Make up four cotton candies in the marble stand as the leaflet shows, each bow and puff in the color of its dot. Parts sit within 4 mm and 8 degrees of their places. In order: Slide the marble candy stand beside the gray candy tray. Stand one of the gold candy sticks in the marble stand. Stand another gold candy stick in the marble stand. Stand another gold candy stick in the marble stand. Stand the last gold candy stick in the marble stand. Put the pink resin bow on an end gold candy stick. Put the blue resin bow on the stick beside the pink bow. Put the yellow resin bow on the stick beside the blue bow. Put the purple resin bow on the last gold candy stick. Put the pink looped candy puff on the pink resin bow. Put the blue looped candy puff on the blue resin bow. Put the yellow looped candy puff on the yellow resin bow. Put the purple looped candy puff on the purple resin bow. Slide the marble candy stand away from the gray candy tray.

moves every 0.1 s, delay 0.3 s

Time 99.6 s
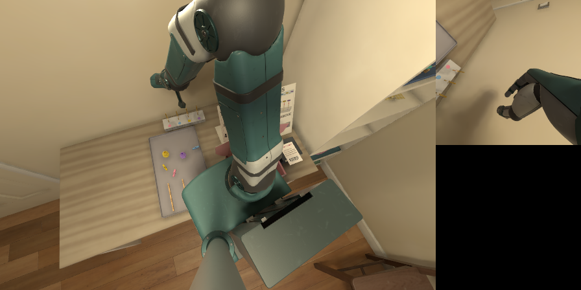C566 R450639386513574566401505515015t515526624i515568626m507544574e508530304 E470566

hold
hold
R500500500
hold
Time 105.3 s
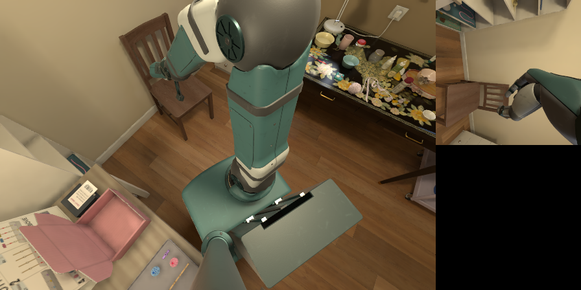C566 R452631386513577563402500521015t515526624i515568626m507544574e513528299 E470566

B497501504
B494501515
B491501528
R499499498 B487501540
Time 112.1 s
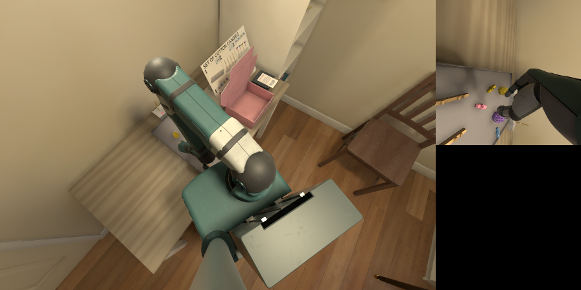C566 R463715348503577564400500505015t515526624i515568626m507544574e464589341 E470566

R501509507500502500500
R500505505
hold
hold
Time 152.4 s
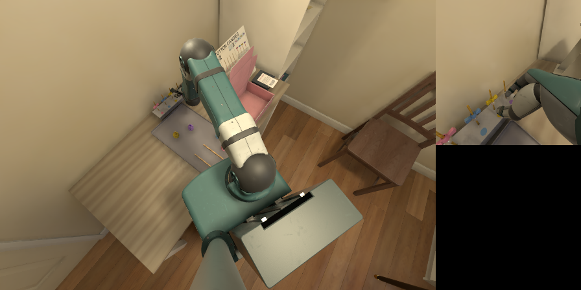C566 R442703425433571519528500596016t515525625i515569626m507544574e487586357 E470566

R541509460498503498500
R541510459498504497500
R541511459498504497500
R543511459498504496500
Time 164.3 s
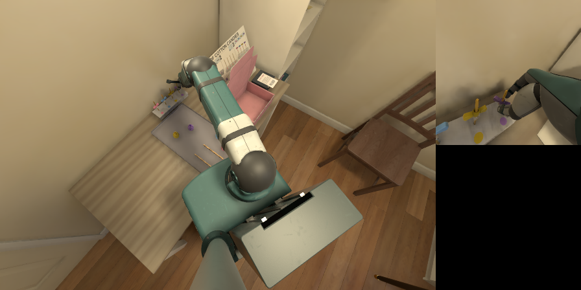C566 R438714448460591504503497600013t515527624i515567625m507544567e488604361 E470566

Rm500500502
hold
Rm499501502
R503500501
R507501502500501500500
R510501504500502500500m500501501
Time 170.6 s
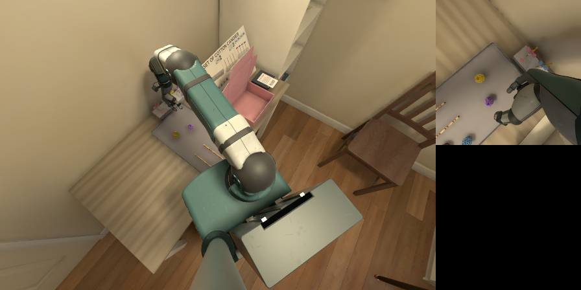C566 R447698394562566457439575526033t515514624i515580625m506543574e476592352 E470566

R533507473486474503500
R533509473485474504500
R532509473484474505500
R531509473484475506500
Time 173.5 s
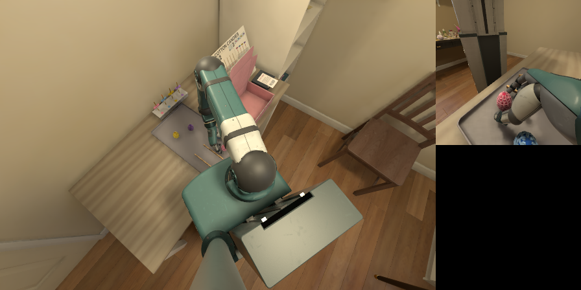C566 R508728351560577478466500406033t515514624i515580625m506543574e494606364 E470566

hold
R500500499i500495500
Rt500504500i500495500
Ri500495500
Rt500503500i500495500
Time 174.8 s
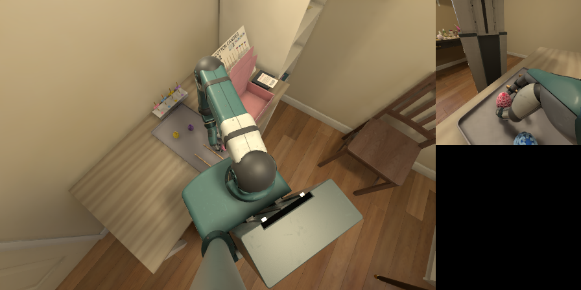C566 R508728351560577478466500406018t515522624i515568626m506543574e494606364 E470566

R500493500i501495500m500500497
R500487501501501499500m500500497
R497483503504503497500m500500497
R492481506508505493500
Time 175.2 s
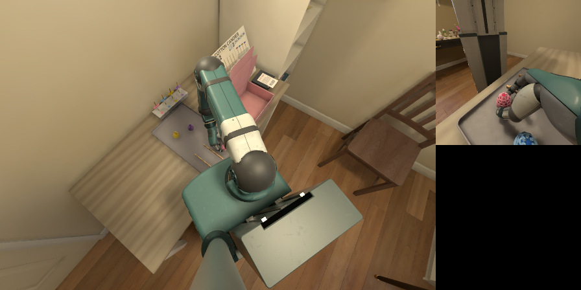C566 R508728351560577478466500406017t515523624i515566625m506543571e494606364 E470566

R486480509513509489500
R482480513518514487500t500505499m500501499
R481481516520516487500
R480482518520518488500
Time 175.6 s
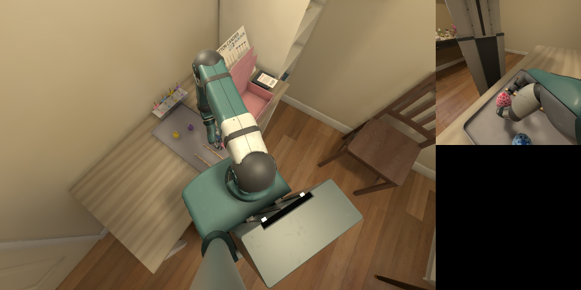C566 R507721353563575480463508408016t515524624i516567626m506544568e493599363 E470566

R479483520520519490500
R477484521520520492500
R476485522520521493500
R475485523519522495500
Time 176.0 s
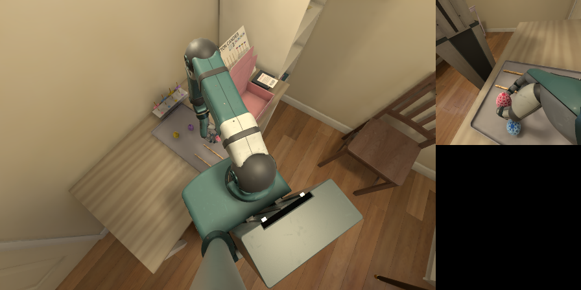C566 R499712359573567485448541425016t515524624i516566626m506544567e489587358 E470566

R474485524519522497500
R473486524519523499500
R472487525518524500500
R470487525517524502500
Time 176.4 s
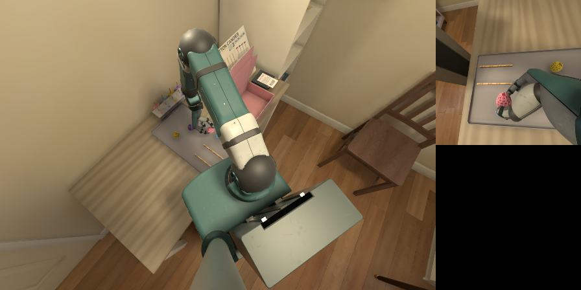C566 R488705369575564481435565461016t515524624i516566626m506544567e487578354 E470566

R469487525517523504500
R469487524516523505500
R469488523515524507500
R469489522515524509500
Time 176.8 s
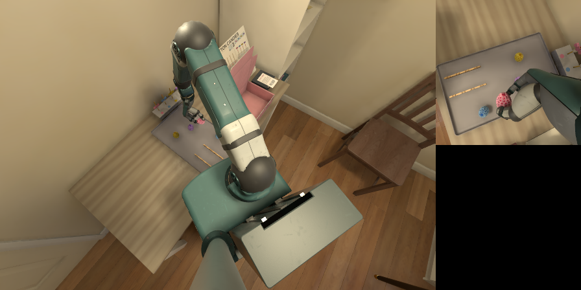C566 R474700379567570474429570504016t515524624i516566626m506544567e486572350 E470566

R468489521514524510500
R467490520513524512500
R467491519512524513500
R468492518511523515500
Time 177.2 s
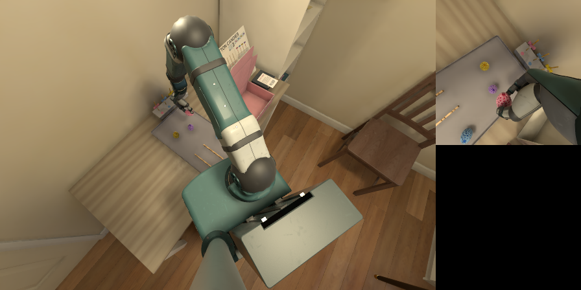C566 R460695389549582470431557545016t515524624i516566626m506544567e486567346 E470566

R469494516510523516500
R470495515509523518500
R472497515508522519500
R474499514507522521500
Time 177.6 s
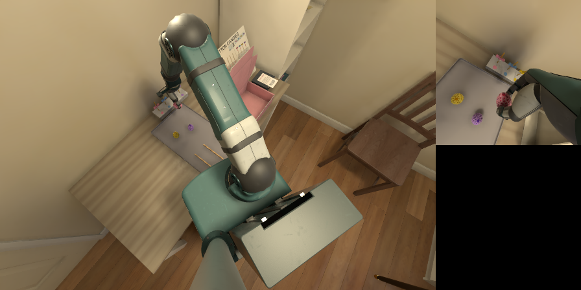C566 R444691398521594473445534576016t515524624i516566626m506544567e484565344 E470566

R477501512506521522500
R479503511505521523500
R481505511504520524500
R484509511503518524500
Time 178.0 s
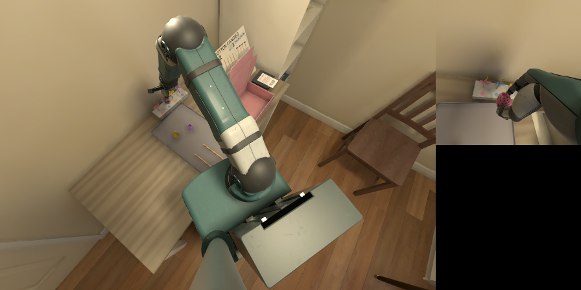C566 R430690405486597483468512594016t515524624i516566626m506544567e482566343 E470566

R488511509502515522500
R491512507501511518500
R496513504501506510500
R499513502
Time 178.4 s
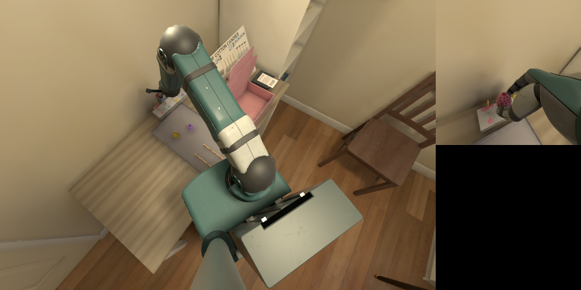C566 R420691410450586498495500600016t515524624i516566626m506544567e479573346 E470566

R500507501
R501503500500500500500
hold
hold
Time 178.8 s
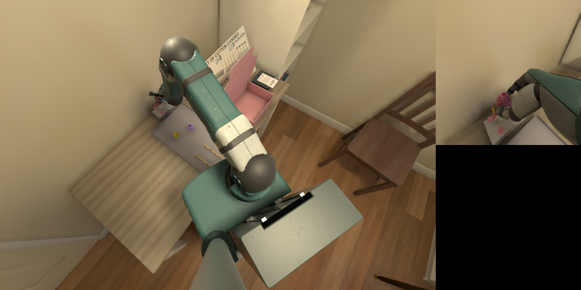C566 R417696412436577505506499600016t515524624i516566626m506544567e476581348 E470566

R493499500500499500500
R486500499500498500500
R482501499500498500500
R482502500500498500500
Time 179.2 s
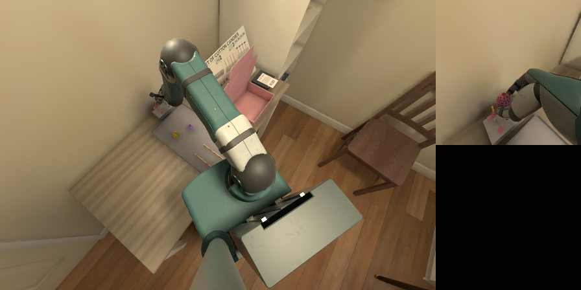C566 R417697412436577505506499600016t515524624i516566626m506544567e476581348 E470566

R488502500500498500500
R495503500
R499504500
R500504500
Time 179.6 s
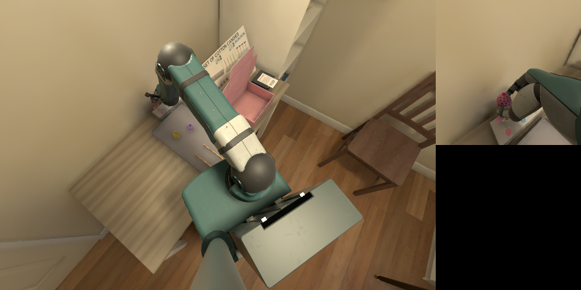C566 R410698412436577502503499600016t515524624i516566626m506544567e474584347 E470566

R500504500
R500504500
hold
R500501500t501504499
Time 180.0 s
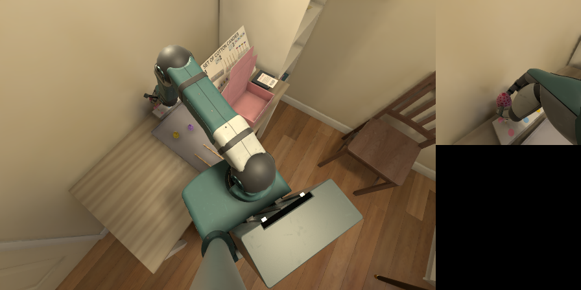C566 R409699412436577502502499600016t515524624i516566626m506544567e473585347 E470566

hold
hold
R501502500
R501504500
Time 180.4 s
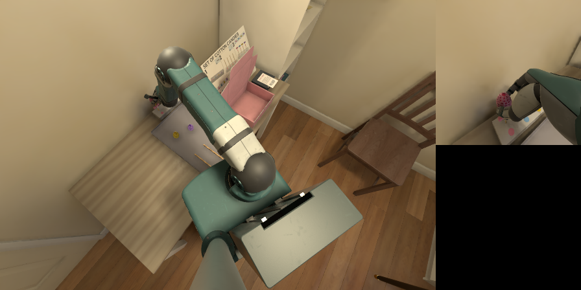C566 R409701412436577502502499600016t515524624i516566626m506544567e473586348 E470566

R501506501
R502507501
R502508500
R502507500500500500500
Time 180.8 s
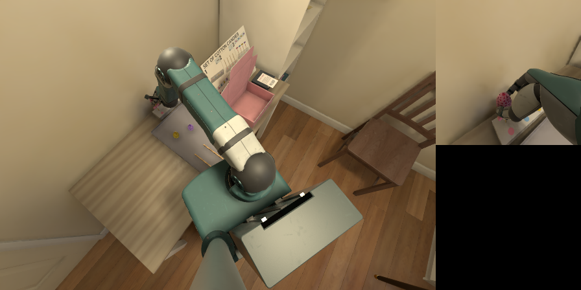C566 R409701412436577502502499600016t516524624i516566626m506544567e472587348 E470566

R501506501
R500505501
R500503500
hold
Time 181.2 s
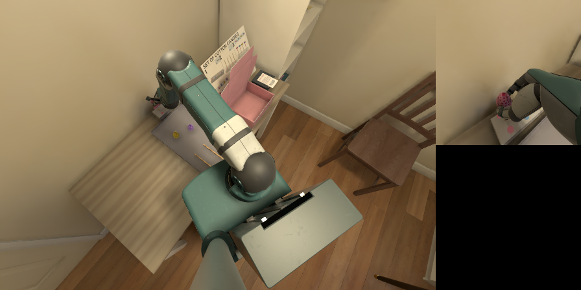C566 R410705412436577502502499600016t516524624i516566626m506544567e472590349 E470566

hold
hold
Rt500503500i500496499
Rt500501500i500499500
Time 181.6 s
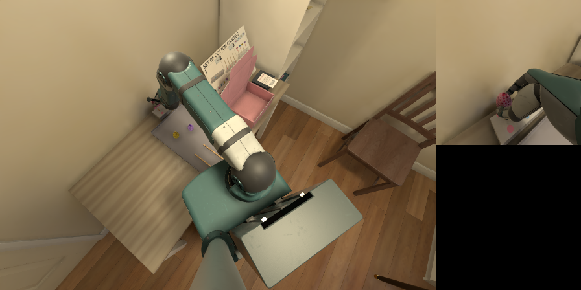C566 R410706412436577502502499600016t516524624i516566626m506544567e472591349 E470566

Rt500499500i500501500
Rt500497500i500504500
Rt500495500i500505500
Rt500491500i500511500m500499503
Rt500495500i500509500m500499505
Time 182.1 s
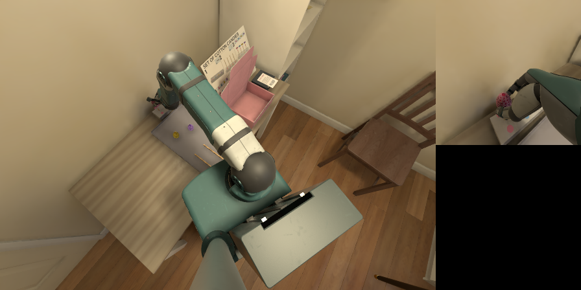C566 R410706412436577502502499600018t516523624i515567626m506544567e472591349 E470566

Rm500500505
Ri500501500m500500504
Rm500500503
hold
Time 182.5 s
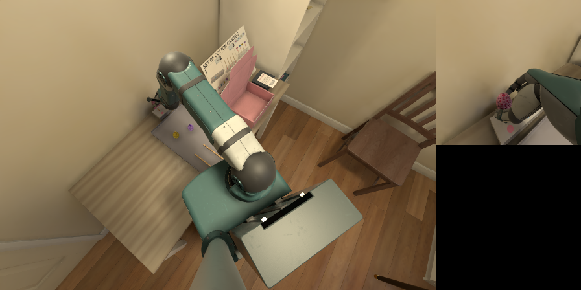C566 R410706412436577502502499600029t516516624i515577626m506543569e472591349 E470566

hold
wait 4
R507497499500501500500t500497500i500503499
R515493498500502500500
R523492493500503501500i500502500
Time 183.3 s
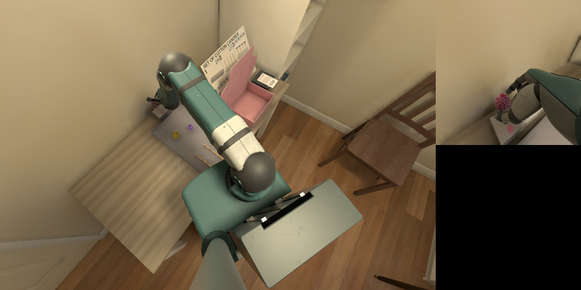C566 R410706412436577502502499600030t516516624i515578626m506543574e472591349 E470566

R529493487500504502500
R535495480500505502500
R540496476500505503500
R544497475500506503500
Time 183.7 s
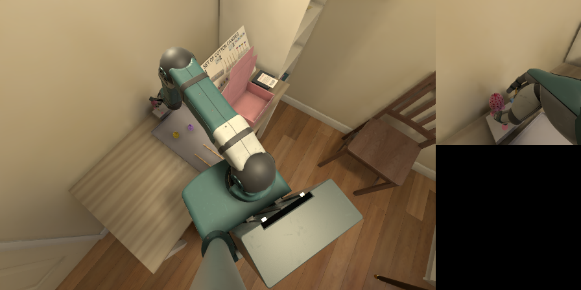C566 R416704411436576504505499600033t515514624i515580625m506543574e474587349 E470566

R547500475499507502500
R550502476499508502500
R552504478499508502500
R554505479499509501500
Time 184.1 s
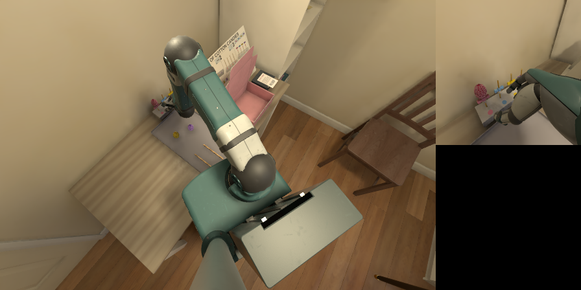C566 R430702403433574509512499599034t515513624i515580626m506543574e479580350 E470566

R555507480499509500500
R555508479499510500500
R555510478499511500500
R555511476499511499500
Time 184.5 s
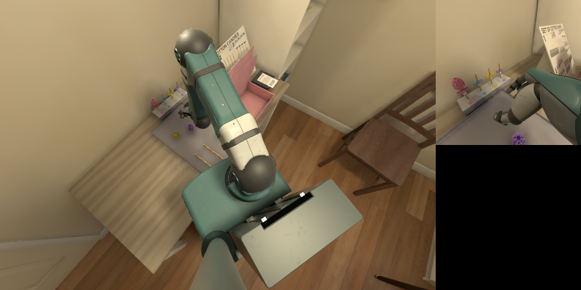C566 R456703392433572517525501597034t515513624i515580626m506543574e487579354 E470566

R554511475499511499500
R552511473499512499500
R550512470498512499500
R548513468499512498500
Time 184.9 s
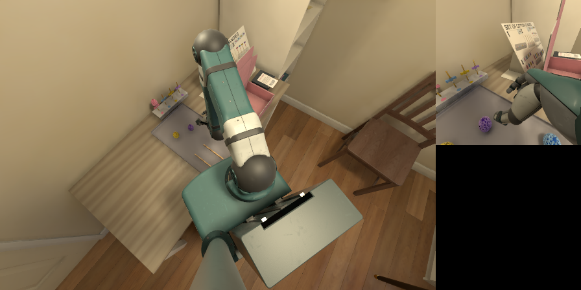C566 R480707383436573526540502592034t515513624i515580626m506543574e497584361 E470566

R543514469500511497500
R528515479500506496500
R512516491500501496500
R500515501
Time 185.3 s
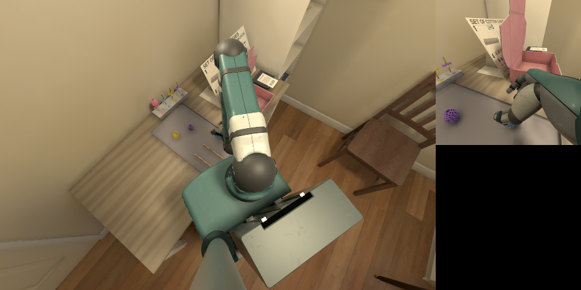C566 R502712370443574536556503583034t515513624i515580626m506543574e512596367 E470566

R495513505500498499500
R495508503500498500500
R498502501
hold
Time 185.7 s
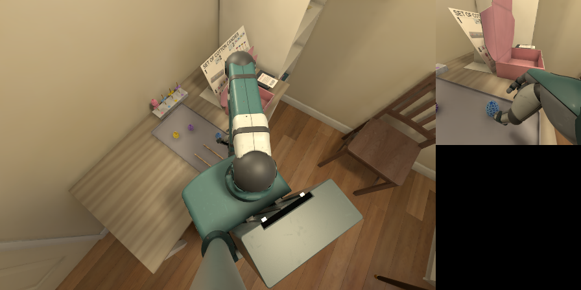C566 R509718365448576538560500580034t515513624i515580626m506543574e518606369 E470566

hold
R495504504500498500500
R490509507500497500500
R489512507500496500500
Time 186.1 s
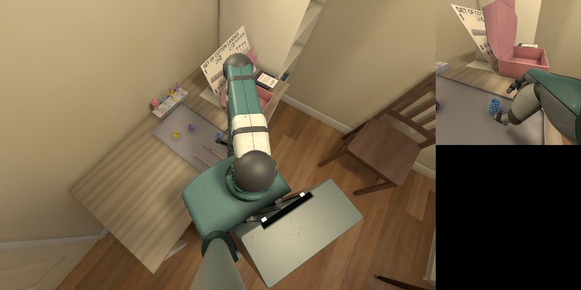C566 R508720366448576538558500581034t515513624i515580626m506543574e517608369 E470566

R490513506500497500500
R493513505500498500500
R496510503
R498506500500499500500
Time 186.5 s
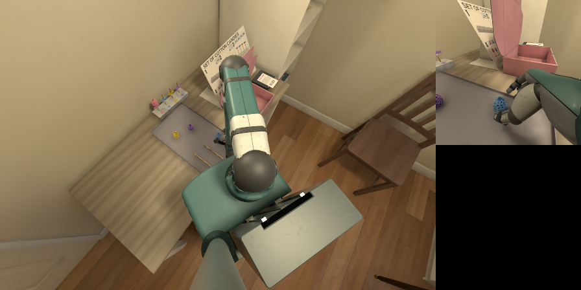C566 R504724369446576535555500584034t515513624i515580626m506543574e514609369 E470566

hold
R500500500
hold
hold
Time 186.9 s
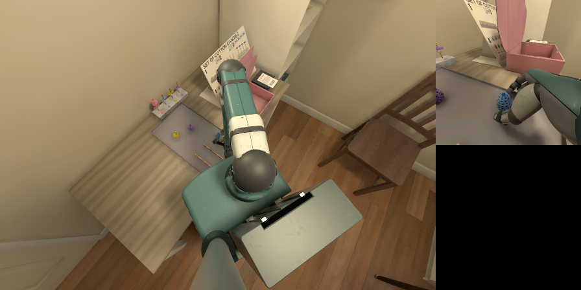C566 R502728369445576534553500585034t515513624i515580626m506543574e511613369 E470566

hold
Rt500506500i500495500
R500500500
Ri500495500
Rt500504500i500494500
Rt500504500i500494500
Ri500494500
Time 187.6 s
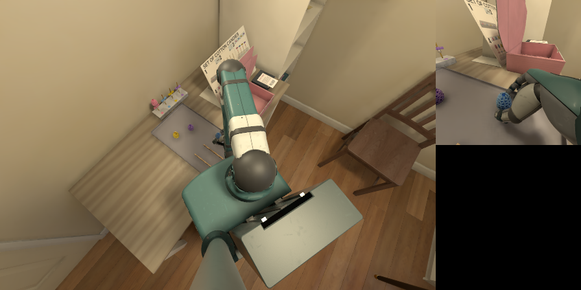C566 R502728370445576534553500585027t516518624i515576626m506543574e511613369 E470566

Rt500504500i500494500
Rt499504500i499494500
Rt499500500i500498499
Rt500504499i501495498m500500499
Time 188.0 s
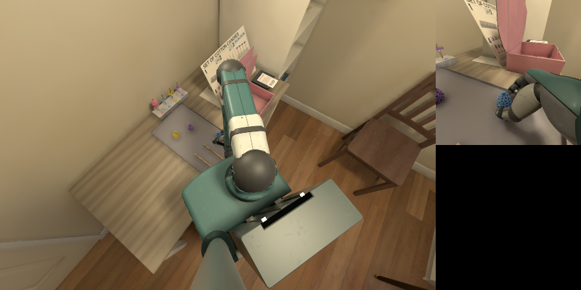C566 R502728370445576534553500585020t516521624i516570626m506543574e511613369 E470566

Rt500505499i501495498m500500497
Rt500507499i500495499
R500499500m500500497
R500494500t501506499m500500497
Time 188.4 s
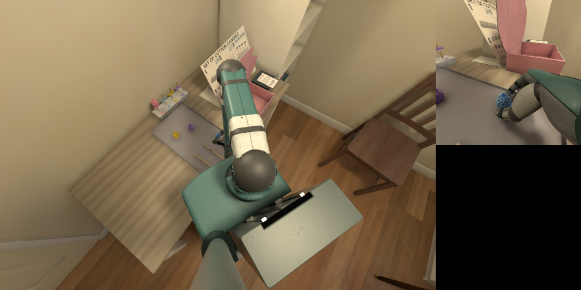C566 R502728370445576534553500585019t515522624i516567625m506544574e511613369 E470566

R499487501t501505499i501495499m500500497
R493481505500498500500m500500497
R485478510501496500500
R472476520502493501500
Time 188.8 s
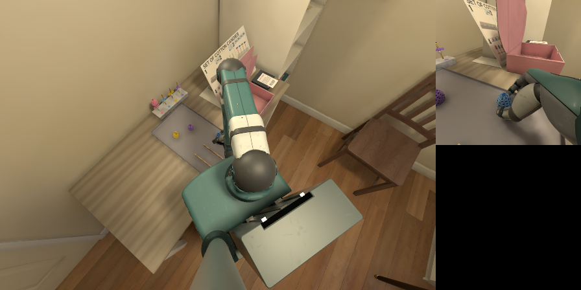C566 R502726370445576534553500585017t515523624i515567625m506544569e511612369 E470566

R461474528503491501500
R457475532502490501500
R456478534502491501500
R456480537502492501500
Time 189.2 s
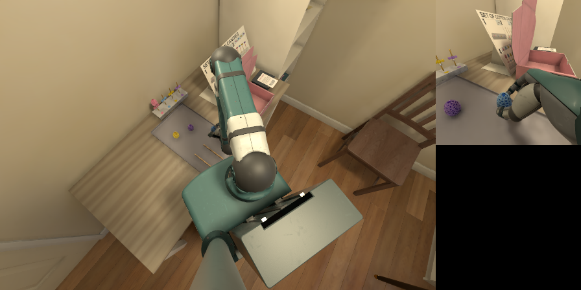C566 R493716376442575531546498589017t515524624i516567625m506544567e506600367 E470566

R456481538501493501500
R456482537501493501500
R455483536501493500500
R454483536501494500500
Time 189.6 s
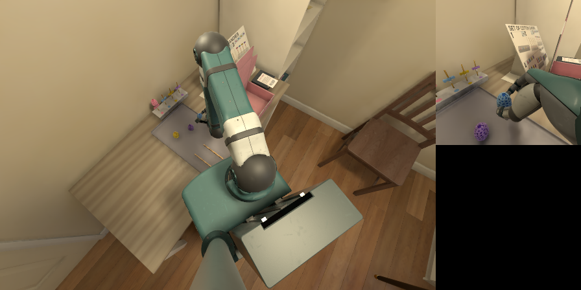C566 R474707391438574526534496594017t515524624i516567625m506544567e496585361 E470566

R455484535501494500500
R455485534500495500500
R455486532500495500500
R455487530499495499500
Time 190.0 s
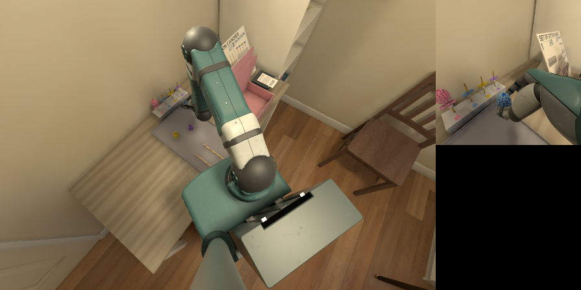C566 R456700405435573521526495596017t515524624i516567625m506544567e490578355 E470566

R458489528498495498500
R470495521497497498500
R483503513497499498500
R492509506498500499500
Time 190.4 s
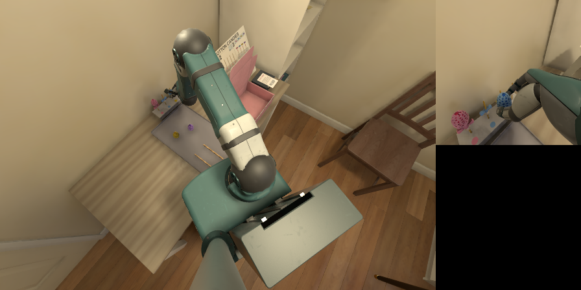C566 R433694420435574514517496598017t515524624i516567625m506544567e485578352 E470566

R498512502499500500500
R501508500
hold
hold
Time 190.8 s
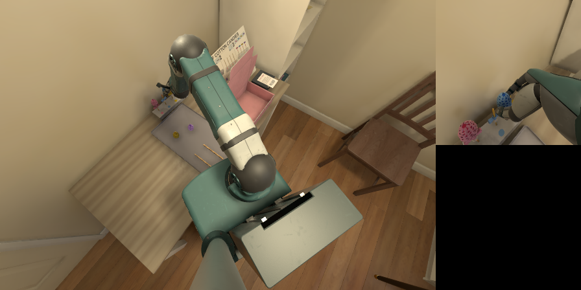C566 R426696425436576510515500599017t515524624i516567625m506544567e482582352 E470566

hold
R493500500500499500500
R486500501500498500500
R482500500500497500500
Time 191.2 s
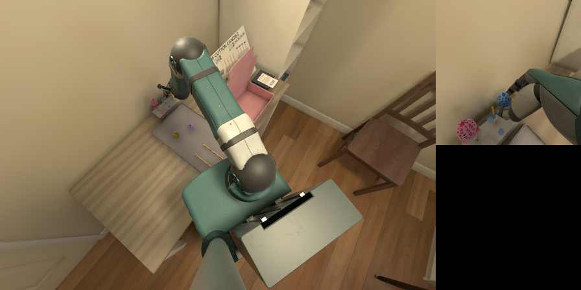C566 R427697425436576510515500599017t515524624i516567625m506544567e482583353 E470566

R482501500500497500500
R489503500
R496504500
R499504500
